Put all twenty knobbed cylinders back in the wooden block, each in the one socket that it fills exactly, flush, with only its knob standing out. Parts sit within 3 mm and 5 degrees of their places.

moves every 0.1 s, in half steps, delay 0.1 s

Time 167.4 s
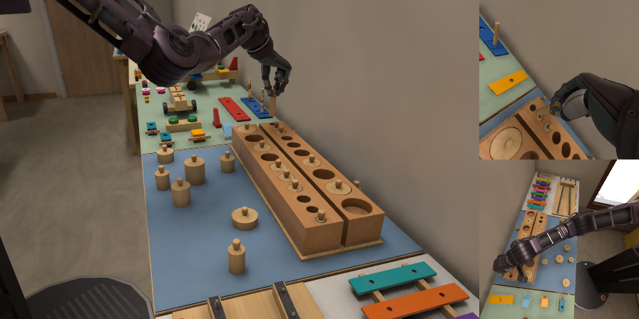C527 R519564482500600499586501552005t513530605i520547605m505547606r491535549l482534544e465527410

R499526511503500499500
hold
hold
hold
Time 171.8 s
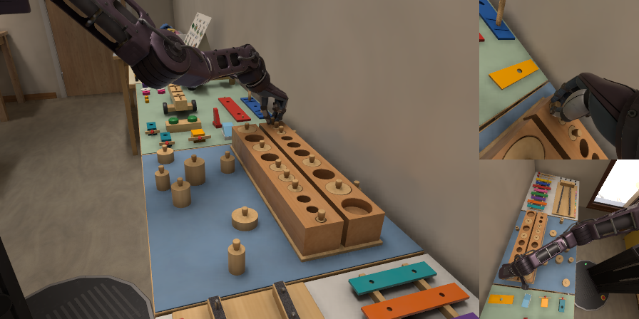C527 R518584484503600497586499552005t512529604i520547605m506547605r491535549l482534544e459530418

hold
Rt499506499i499499500m499496499
R498500499498498499500t500502500i500499500m500498500
Rt500499500i500501500m500501500
R497498501500498500500t500497500i500503500m501503500
R497494501t500495500i500505500m500505500
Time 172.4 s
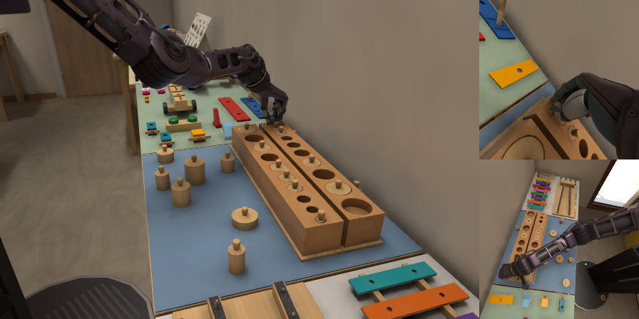C527 R518584484504600496585499552006t513529605i520548605m506548606r491535549l482534544e459530418

R498480499t500490500i501511500m500512500r500499502l500499502
R496464500501498498500t500493500i500509500m500510499r501498503l501498503
R472460493500492500500m500506500
R446468482500484500500r500499503l501499502
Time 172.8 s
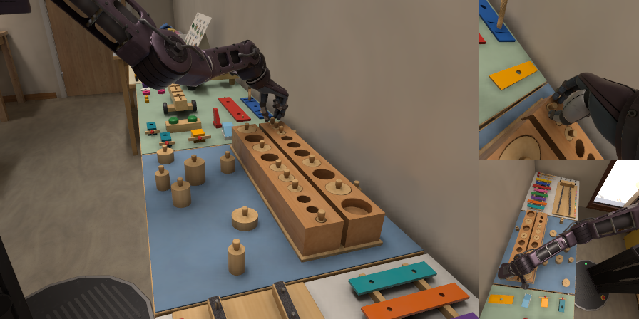C527 R518581484504600497585498553024t512521604i521557605m506558605r491534550l482533546e460530416

R420482473501476503500
R405494467501472503500l500500501e485518419
R396504467501468503500r500500502l500500501
R392510465501466503500l500500501
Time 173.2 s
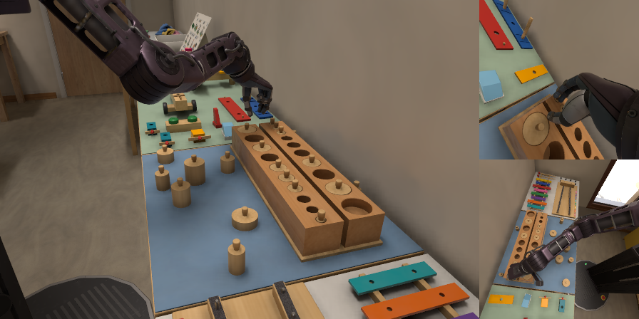C527 R504576479504600498576499565027t512520604i520559605m506559606r492533553l482532548e458534403

R392512465501468503500l500500501
R394514466499468502500r500501501
R396516467498468504500l500501501
R396518467500468504500
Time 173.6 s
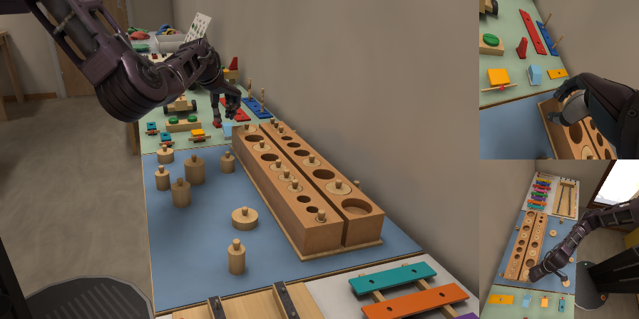C527 R483579472503600499559499581027t512519604i520559605m506559606r492533555l482532549e453536388

R396520467501468503500
R396520467501468503500
R401522470501470503500
R409524472500472504500
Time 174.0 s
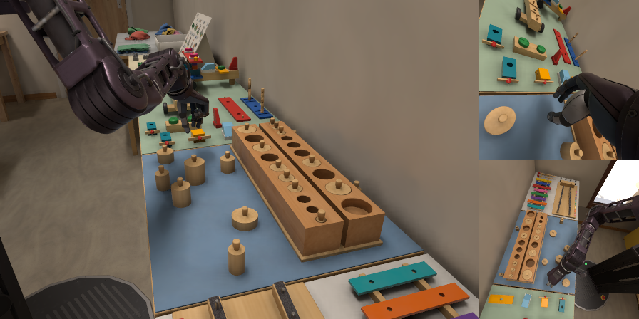C527 R462582465502600500539500592027t512519604i520559605m506559606r492534555l482533550e448536377

R430526478499478502500
R457524487499486502500
R479516496
hold
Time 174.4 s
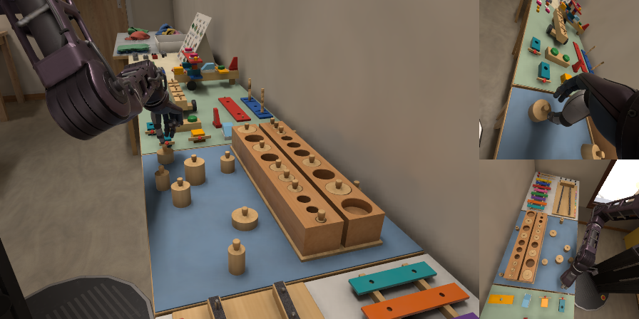C527 R447587460501600500525500597027t512519604i520559605m506559606r492534555l482533550e444535371

R499502502500500500500
hold
hold
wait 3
R501500503
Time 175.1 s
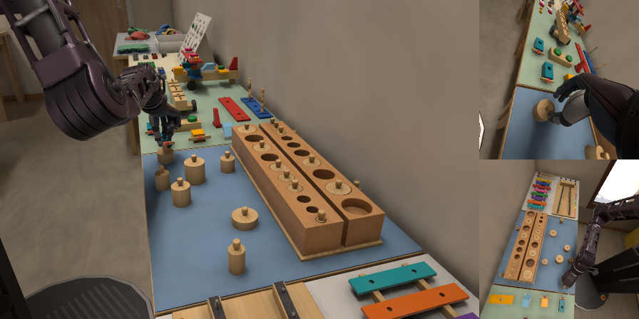C527 R446588460500600500524500597027t512519604i520559605m506559606r492534555l482533550e443536371

hold
hold
hold
R499516502t500505500i500496500m500494500
R499530502
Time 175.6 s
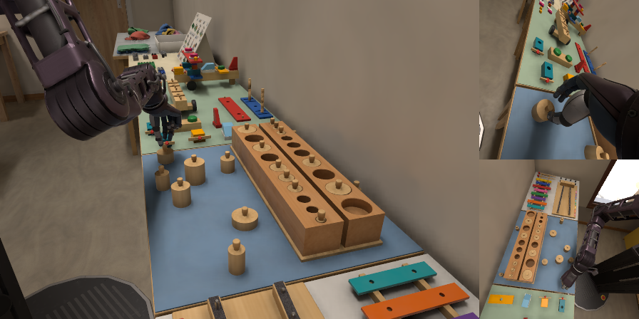C527 R447588460500600500524500597027t512519604i520559605m506559606r492534555l482533550e443536371

R499530502t500505500i500496500m500494500
R499520502t500504500i500496500m500494499
R500510500t500504500i500496500m500494500
R497504501t500504500i500496500m500494500
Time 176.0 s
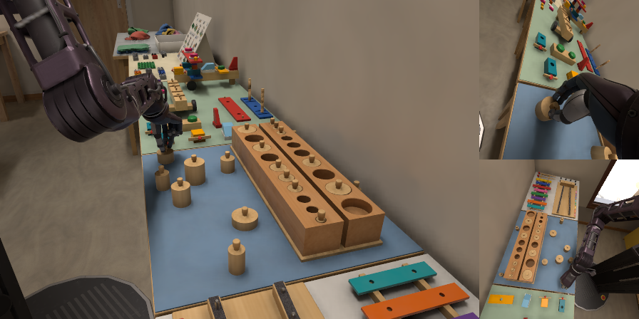C527 R447594461500600500524500597016t512525604i520554605m506552605r492534555l482533550e442537372

Rt500504500i500496500m500495500
R499500502t500504500i500496500m500494500
Rt500499500i500495500m499499500
Rt500499500i500495500
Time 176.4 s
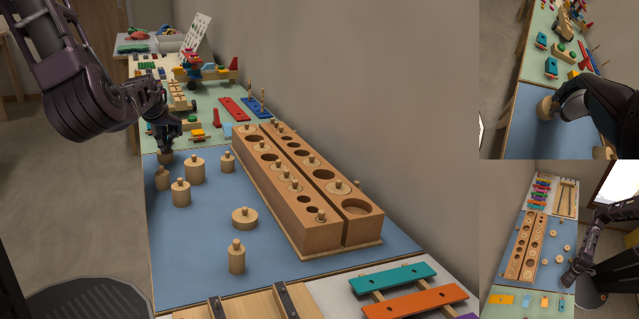C527 R447594460500600500524500597007t513528605i520550605m506546606r492534555l482533550e442537372

Rt500506498i499499499m499497498
Rt501510497i499499499m500496498r500500498l500500498
Rt501508498i499501499m500497499
Rt501505499i499498499r500500497
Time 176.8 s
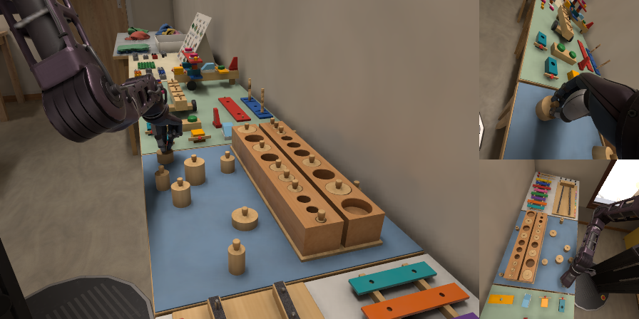C527 R447594460500600500524500597005t512529604i520549605m505544605r492534555l482533550e442537372

Rt501505499i499496499l501500498
Ri499495499m500498499r500500498
Rt500506498r500500498l501501498
hold
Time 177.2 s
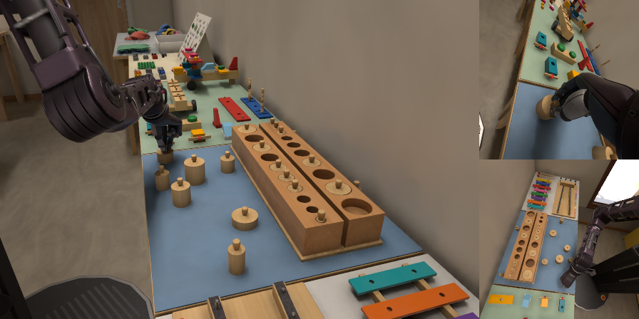C527 R447594460500600500524500597004t513530604i520550606m505544605r492534552l482533547e442537372

Rr500501498
hold
Rl500500499
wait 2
R503480499
R509458496500502500500
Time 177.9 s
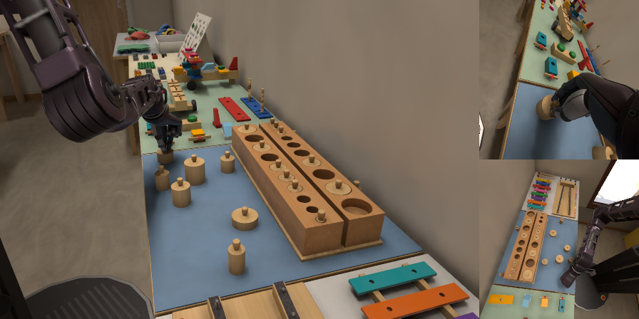C527 R447594460500600500524500597004t513530604i520550606m505544605r492535550l482534545e442537372

R536442482500508500500
R561438468500514500500
R583444457500518500500
R592452452500520500500
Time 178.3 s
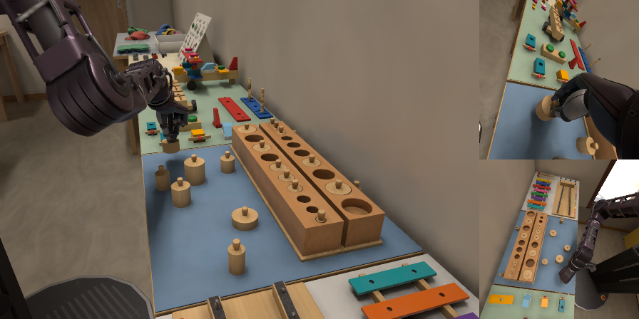C527 R454584457500600500529500596004t513530604i520550606m505544605r492535550l482534545e447532368

R597462451500520500500i499494498m500498499r500501499
R598468449500522500500t501507498m500497499l500501499
R601472448498522499500t501505499i499495498m500498500e539432468
R602474449498522499500
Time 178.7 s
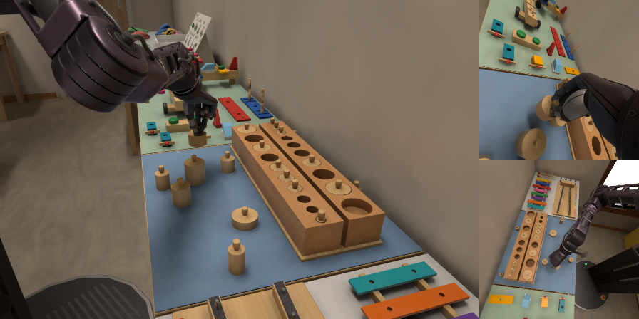C527 R473575446500600500542500591004t513530604i520549606m505543605r492535549l482534545e455519360

R601476448498522499500
R601478446500522500500t500506498m500499499
R601482448500522500500
R602482449498522499500
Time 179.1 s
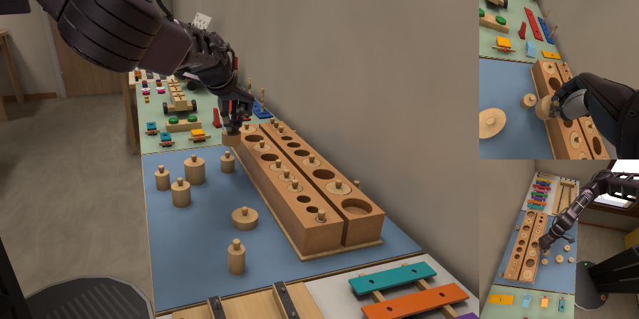C527 R494570435500600500556500583004t513529605i520549605m505543605r492536549l482535544e462506355

R602484449499524497500t501508498m500498499
R601488446499524497500i499495498
R601494446500522500500t501509498i499494498r499500499l500500499
R601498448500522500500m500497499
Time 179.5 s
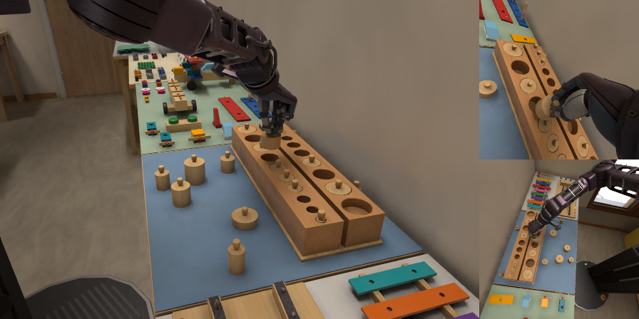C527 R516568424500600500569500572004t513530604i520549605m505543605r492536549l482535544e466500355

R594512451498522499500r500501498
R585526456499520497500
R557536471499512497500
R528538485498506499500
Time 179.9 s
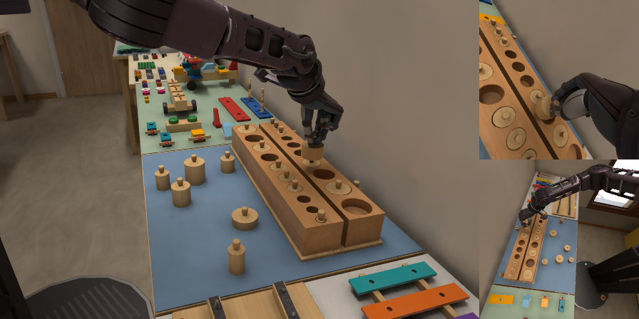C527 R536570414500600500579500561003t513531605i520549605m505543605r492536547l482535543e468503361

R506526496
Rt500507498m500499499
Rt500505498i499494498r500499501
R497498501l500500501
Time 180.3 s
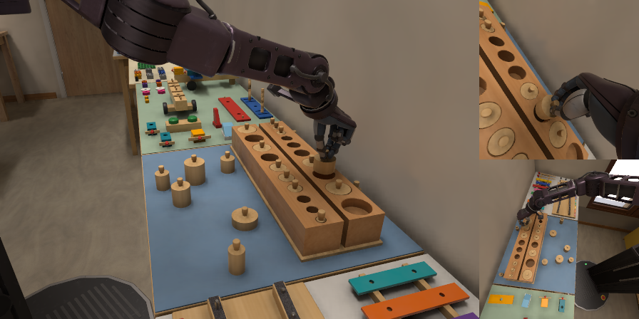C527 R540575412500600500581500559003t513531605i520549605m505543605r492536547l482535543e468508365

Ri499495498r500499502
hold
hold
hold
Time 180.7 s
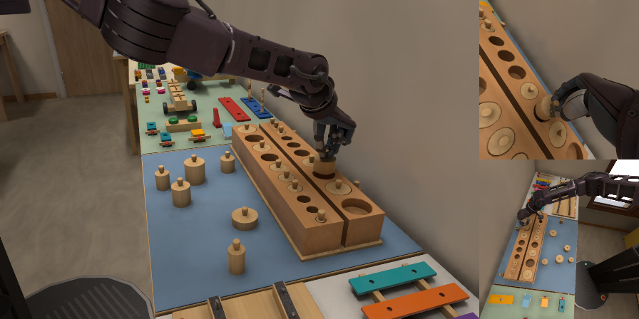C527 R540575412500600499581500559003t513530604i521549605m505543605r492535549l482535544e468508365

hold
R497498501
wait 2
R498500499
R499504497503500499500
R499508497
R499510497501500498500
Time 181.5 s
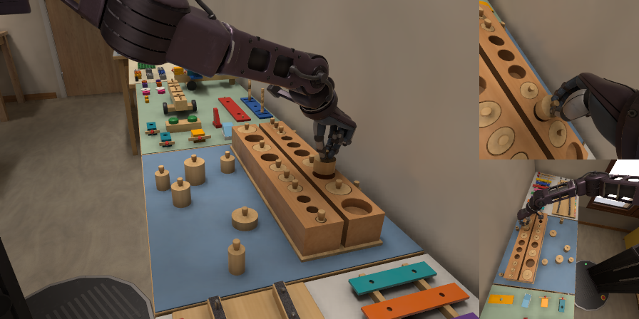C527 R540575411500600500581500559003t513530604i521549605m505543605r492535549l482535544e468508365

R497510501
R497510501
R497510501t501506498
R497510501
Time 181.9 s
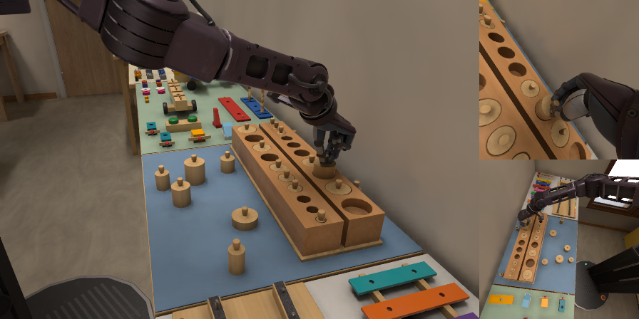C527 R540578411501600501581499559003t513530604i521549605m505543605r492535549l482535544e468509366

R496512503
R499510502
R497510501
R497510501
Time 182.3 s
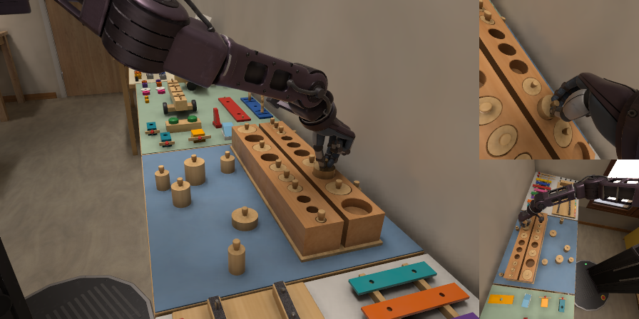C527 R540580411501600501581499559003t513530604i521549605m505543605r492535549l482535544e468511367

R497510501
R499510502
R497510501
R497510501
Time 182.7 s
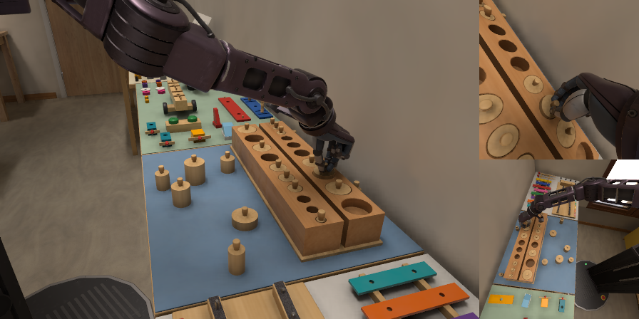C527 R540583411501600501581499559003t513530604i521549605m505543605r492535549l482535544e467512368

R497508501
hold
hold
R497500501500498500500t501504499i499497499m499500500
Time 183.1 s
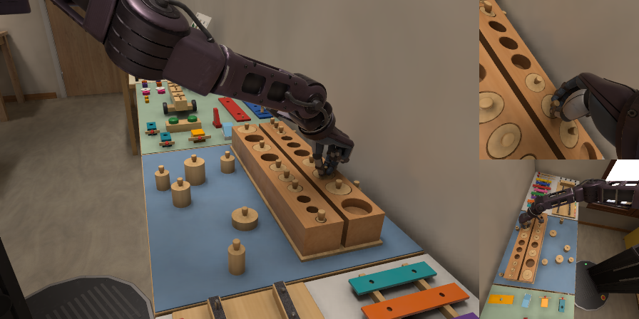C527 R540584411501600501581499559003t513530604i521549605m505542604r492535549l482535544e467513369

Rt500501500i500499500m499500500
R499496502500498500500t500498500i500502500m500502500
R499492502t500496500i500504500m501504500
R499478502t500492500i500508500m501512500r500500501l500500501
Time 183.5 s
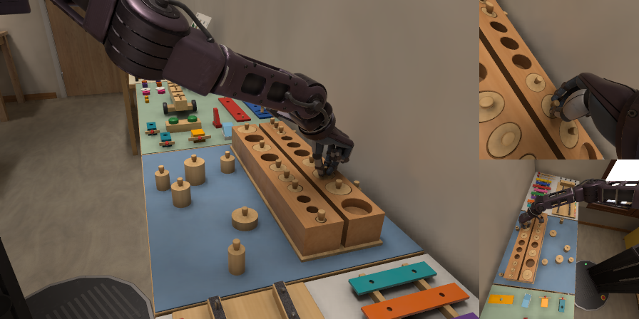C527 R540584411501600501580499560005t513529604i521550605m505543604r492535549l482535544e467513369

R494464499t500490500i500510500m501515500r500498502l501498502
R476456490500502500500t500494500i499506500m500512501r500498503l500499502
R455460479500504500500i499502500r500498503l501498503
R429474468500504500500r500500502
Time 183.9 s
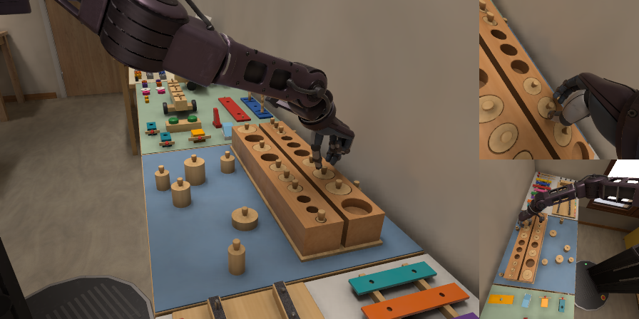C527 R539578410501600501580499560025t513520604i521559605m506557605r492534551l482533546e467509364

R412488462499506502500r500500502l501499502
R405500463499506502500r500500502
R404508464501506503500l500500501
R404518464501506503500l500500501
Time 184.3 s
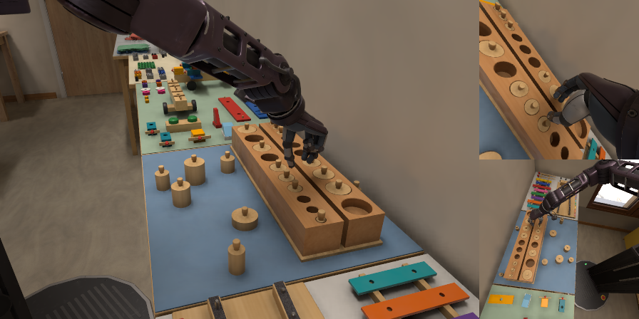C527 R523575403501600500582499557026t513520604i520559605m506559605r492533553l482532548e462496350

R405528461499506502500r500501501l500500501
R417542460499506502500l500500501
R431556467499506502500
R455558482
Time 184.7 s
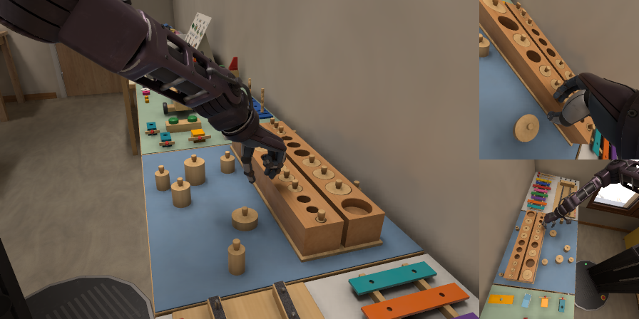C527 R504580395500600500584500553026t513520604i520559605m506559605r492534555l482532549e449499340

R479548494
R494530499
hold
hold
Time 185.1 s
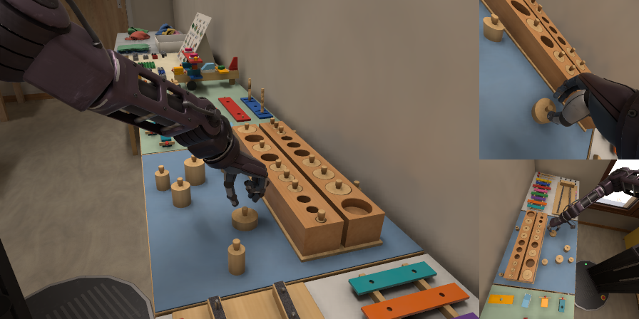C527 R498590392500600500585500552026t513520604i520559605m506559605r492534555l482532550e442506340

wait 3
R499500502
hold
R501500503
hold
hold
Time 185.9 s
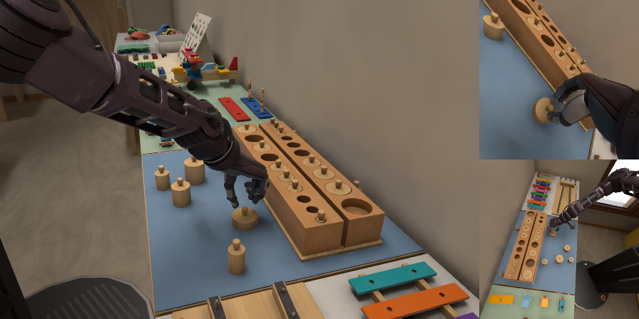C527 R499590392500600500585500552026t513520604i520559605m506559605r492534555l482532550e442507340

hold
R499514502t500505500i500496500m500495500
R499528502
R499530502i500496500m500495500
R499522502t500504500i500495500m500495500
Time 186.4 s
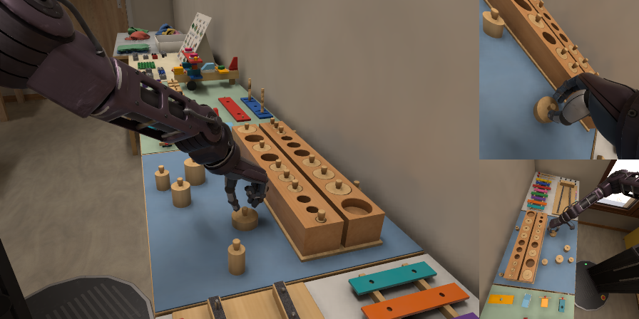C527 R499593392500600500585500552020t513523604i520556605m506555605r492534555l482532550e442509341

Rt500503500m500495500
Rt500504500i500495500m500494500
Rt500504500i500495500m500494500
R499500502t500504500i500495500m500494500
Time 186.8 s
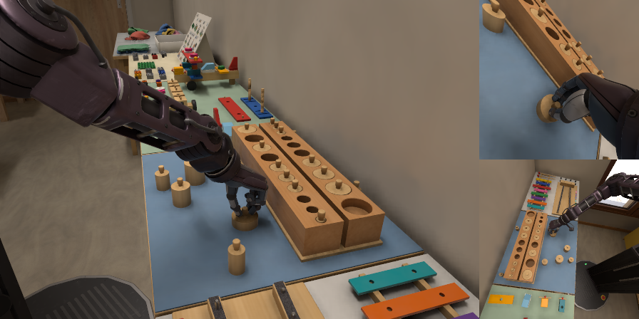C527 R499596392500600500585500552011t513527604i520551605m506550606r492534555l482532550e442511342

Rt500499500i500495500m500499499
Ri500495500
Rt500504499i500499500m500497499
Rt500510498i499498499m499494499r500500499l500501499
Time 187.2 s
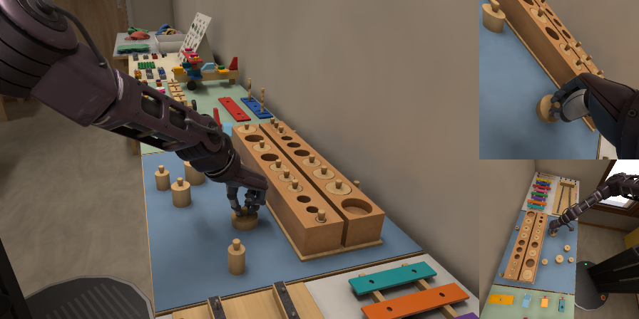C527 R499596392500600500585500552008t513526605i520546606m506547605r492534555l482532550e442511342

Rr500500497l500500498
hold
Ri499497499m500496498l501500498
Rr499500498l501501498
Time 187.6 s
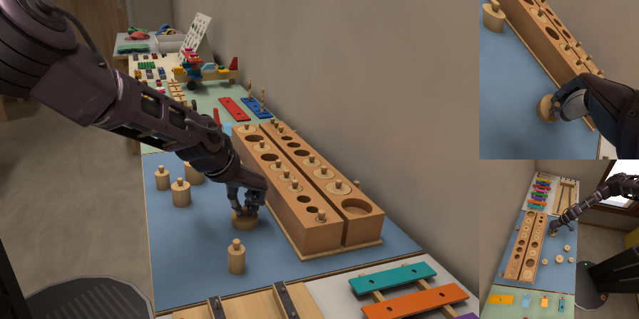C527 R499596392500600500585500552005t513529605i520547606m505546606r492534553l482533548e442511342

R499496502r499500498
R502478501
R504454500500502500500r500501498l500501499
R513426497500506500500
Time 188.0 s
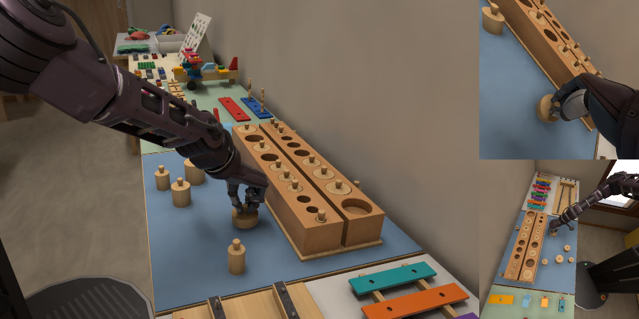C527 R499593392500600500585500552005t513529605i520547606m505546606r491534551l482534546e442510342

R526404497500510500500
R550404494500518500500e534434490
R577420490498526499500t500509497i499496498m500494497r500501499l500500499e537456503
R598448485498534499500i499495498e539488520
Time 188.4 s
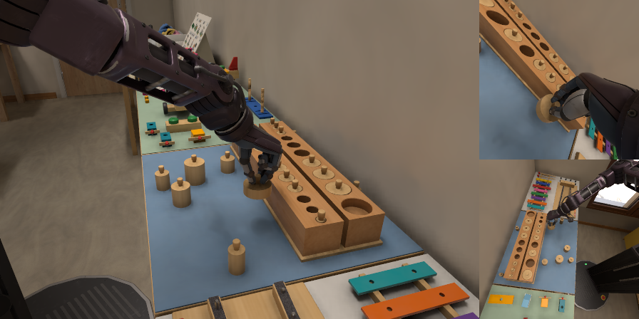C527 R506575391500600500590500543005t513529605i520547606m505546606r492535549l482534545e446498338

R610470482500538500500t500510497r500501498l500500498
R611490480500540500500
R612498478498540499500l500501499
R608508477499540497500m499494497
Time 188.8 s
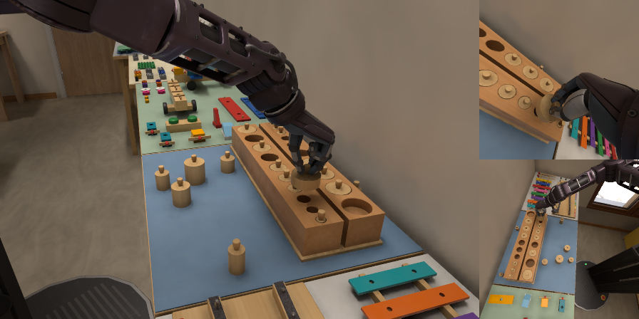C527 R529570387499600500598501518005t513529605i520547605m506546606r492536548l482534543e456496344

R602518480499538497500
R573530490500526500500
R542534497498514499500
R518526500498506499500
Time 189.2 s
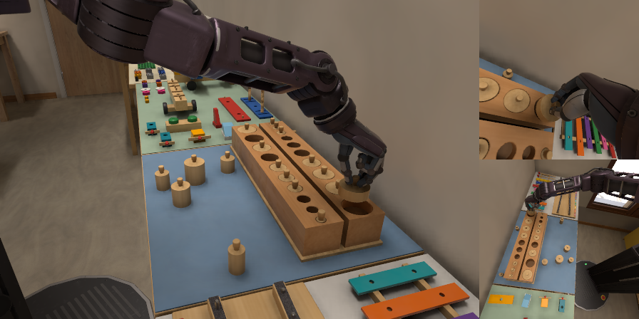C527 R547574383499600501600501495005t513529605i520547605m505546606r492536547l482535543e464506358

hold
Rt500507498i499497499m500495498
hold
Rr500500501l500499501
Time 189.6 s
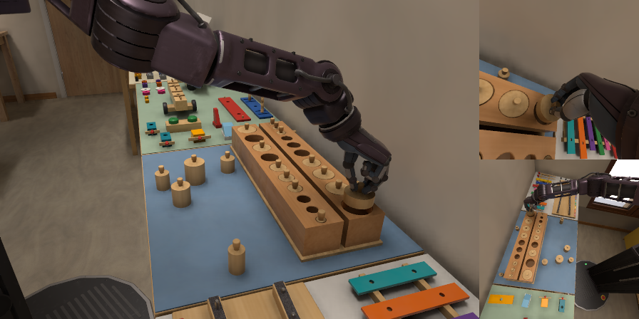C527 R549577383499600500600501494005t513529605i520547606m505546606r492536547l482535543e466509362

hold
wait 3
R495498502
hold
hold
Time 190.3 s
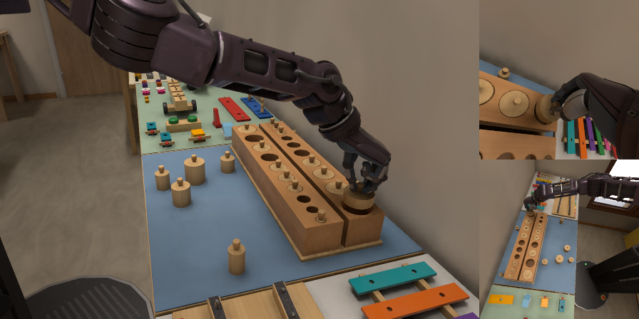C527 R548577383499600500600501494005t513529605i520547606m506546606r492536548l481534544e465509362

hold
R497500501498500499500
R498504499497500496500
R496508500497500496500
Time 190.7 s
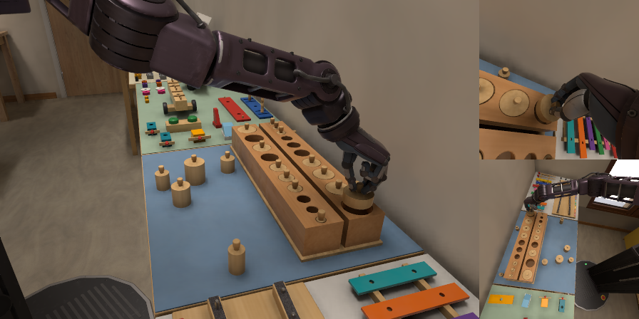C527 R548577383500600499600500494005t513529605i520547606m506546606r492536548l481534544e465509362

R497508501
R497508501
R497510501
R497510501
